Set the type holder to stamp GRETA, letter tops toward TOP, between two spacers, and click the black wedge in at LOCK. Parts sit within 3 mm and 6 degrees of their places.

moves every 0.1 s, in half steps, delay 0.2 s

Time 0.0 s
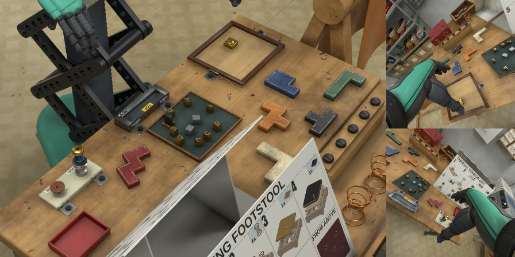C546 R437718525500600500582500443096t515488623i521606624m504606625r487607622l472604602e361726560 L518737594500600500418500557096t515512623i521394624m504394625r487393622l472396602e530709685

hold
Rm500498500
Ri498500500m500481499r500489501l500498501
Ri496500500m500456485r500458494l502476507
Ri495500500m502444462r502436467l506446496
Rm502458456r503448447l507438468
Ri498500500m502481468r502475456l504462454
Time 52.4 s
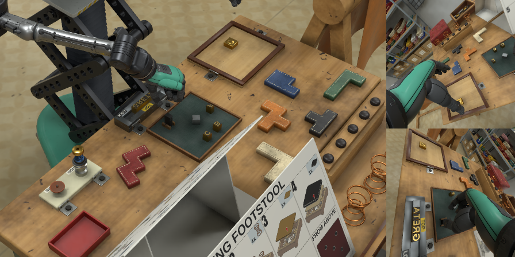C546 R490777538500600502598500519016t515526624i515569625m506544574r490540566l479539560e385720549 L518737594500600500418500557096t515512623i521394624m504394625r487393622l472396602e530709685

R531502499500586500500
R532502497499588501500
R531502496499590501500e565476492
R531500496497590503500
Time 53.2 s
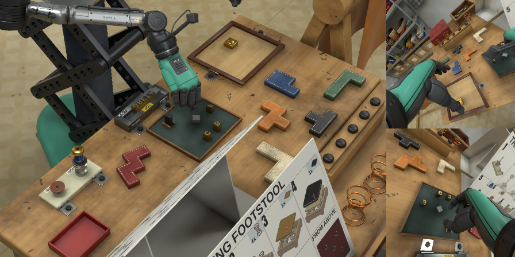C546 R502778536501600501549500413016t515526624i515569625m506544574r490540566l479539560e408713548 L518737594500600500418500557096t515512623i521394624m504394625r487393622l472396602e530710685

R517514499499550501500e570496516
R510516501499528501500
R503514500
R500506500499504501500
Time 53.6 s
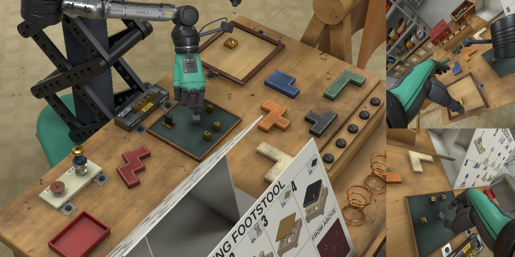C546 R507780536500600500506500400016t515526624i515569625m506544574r490540566l479539560e422712551 L518737594500600500418500557096t515512623i521394624m504394625r487393622l472396602e530709685

hold
R499500501500500500500
hold
hold
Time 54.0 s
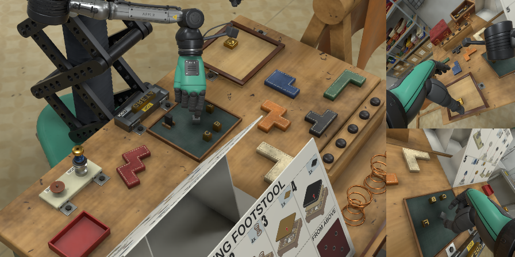C546 R507781536499600499504499400016t515526624i515569625m506544574r490540566l479539560e423713551 L518737594500600500418500557096t515512623i521394624m504394625r487393622l472396602e530709685

R501512499
R501524499
R500532500
R500526500
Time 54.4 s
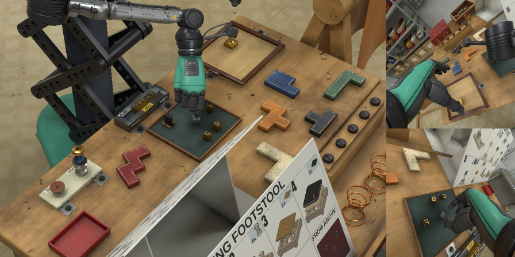C546 R507783536499600499504499400016t515526624i515569625m506544574r490540566l479539560e423714551 L518737594500600500418500557096t515512623i521394624m504394625r487393622l472396602e530709685

R500520500
R500512500
R499506501
hold
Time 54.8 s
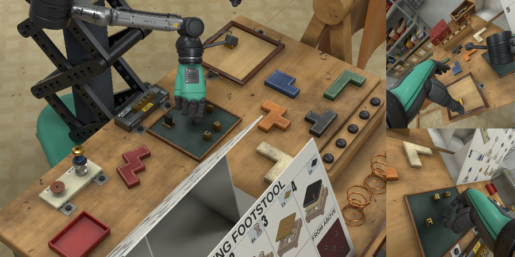C546 R507788536499600499504499400016t515526624i515569625m506544574r490540566l479539560e424716551 L518737594500600500418500557096t515512623i521394624m504394625r487393622l472396602e530709685

hold
hold
Rt500504500i500495500
Rt500509500i500490500
Rt500504499i500496499
